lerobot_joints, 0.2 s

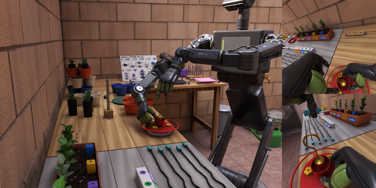R joints 52 38 -69 56 128 -45 -26, 563 -163 43, -26 66 -71, 92 38 1, 19, tips 19 23 123, 17 68 124, 6 45 63, -10 43 56, -22 42 50. L joints 80 -4 -85 74 41 -82 95, 554 -135 194, 5 -19 -98, -98 -21 -1, 42, tips 15 -8 124, 15 -86 126, 6 -44 74, -10 -40 66, -21 -39 59. Torso joints 432. Base. Camera 1415 611 469, -67 -70 -23, -72 69 0
{"right_j1.pos": 52.0, "right_j2.pos": 37.9, "right_j3.pos": -68.9, "right_j4.pos": 56.2, "right_j5.pos": 128.3, "right_j6.pos": -45.4, "right_j7.pos": -25.8, "right_grip.pos": 20, "right_thumb_x.pos": 19.0, "right_thumb_y.pos": 23.0, "right_thumb_z.pos": 123.3, "right_index_x.pos": 17.3, "right_index_y.pos": 68.4, "right_index_z.pos": 124.0, "right_middle_x.pos": 6.4, "right_middle_y.pos": 45.1, "right_middle_z.pos": 62.9, "right_ring_x.pos": -10.0, "right_ring_y.pos": 43.4, "right_ring_z.pos": 56.2, "right_little_x.pos": -21.8, "right_little_y.pos": 42.2, "right_little_z.pos": 50.5, "left_j1.pos": 80.0, "left_j2.pos": -4.0, "left_j3.pos": -85.4, "left_j4.pos": 73.6, "left_j5.pos": 41.2, "left_j6.pos": -82.2, "left_j7.pos": 94.8, "left_grip.pos": 43, "left_thumb_x.pos": 15.1, "left_thumb_y.pos": -8.3, "left_thumb_z.pos": 124.2, "left_index_x.pos": 14.9, "left_index_y.pos": -86.2, "left_index_z.pos": 125.7, "left_middle_x.pos": 6.1, "left_middle_y.pos": -43.7, "left_middle_z.pos": 74.2, "left_ring_x.pos": -9.5, "left_ring_y.pos": -40.2, "left_ring_z.pos": 65.9, "left_little_x.pos": -21.1, "left_little_y.pos": -39.5, "left_little_z.pos": 59.4, "t1.pos": 431.7, "forward.pos": 0.0, "left.pos": 0.0, "turn_left.pos": 0.0}

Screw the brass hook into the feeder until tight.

{"right_j1.pos": 53.4, "right_j2.pos": 39.2, "right_j3.pos": -69.0, "right_j4.pos": 57.5, "right_j5.pos": 127.8, "right_j6.pos": -46.2, "right_j7.pos": -23.8, "right_grip.pos": 29, "right_thumb_x.pos": 19.0, "right_thumb_y.pos": 12.1, "right_thumb_z.pos": 123.3, "right_index_x.pos": 17.8, "right_index_y.pos": 79.9, "right_index_z.pos": 124.9, "right_middle_x.pos": 6.4, "right_middle_y.pos": 44.6, "right_middle_z.pos": 65.4, "right_ring_x.pos": -10.0, "right_ring_y.pos": 42.4, "right_ring_z.pos": 57.7, "right_little_x.pos": -21.3, "right_little_y.pos": 41.2, "right_little_z.pos": 52.6, "left_j1.pos": 78.9, "left_j2.pos": 4.7, "left_j3.pos": -83.6, "left_j4.pos": 87.7, "left_j5.pos": 39.0, "left_j6.pos": -84.6, "left_j7.pos": 103.2, "left_grip.pos": 49, "left_thumb_x.pos": 14.7, "left_thumb_y.pos": -3.9, "left_thumb_z.pos": 124.0, "left_index_x.pos": 14.4, "left_index_y.pos": -89.6, "left_index_z.pos": 125.4, "left_middle_x.pos": 6.1, "left_middle_y.pos": -43.7, "left_middle_z.pos": 74.0, "left_ring_x.pos": -9.6, "left_ring_y.pos": -40.3, "left_ring_z.pos": 65.2, "left_little_x.pos": -21.4, "left_little_y.pos": -40.0, "left_little_z.pos": 58.7, "t1.pos": 430.9, "forward.pos": 0.0, "left.pos": 0.0, "turn_left.pos": 0.0}
